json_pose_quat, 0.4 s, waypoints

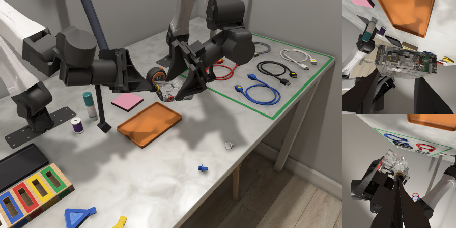R 319 -89 151, 26 93 -27, -88 11 -46, 3. L 350 -25 130, -38 -82 -43, 92 -30 -24, 60. Camera 738 -427 513, -54 54 -64, 72 69 -2
{"right": {"position": [0.319, -0.089, 0.151], "rotation": [0.555, -0.623, 0.498, 0.237], "gripper": 0.003}, "left": {"position": [0.350, -0.025, 0.130], "rotation": [0.222, 0.646, 0.548, -0.483], "gripper": 0.060}}

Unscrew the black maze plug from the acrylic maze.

{"right": {"position": [0.318, -0.090, 0.151], "rotation": [0.597, -0.731, 0.320, 0.084], "gripper": 0.036}, "left": {"position": [0.350, -0.025, 0.129], "rotation": [0.220, 0.645, 0.550, -0.482], "gripper": 0.049}}
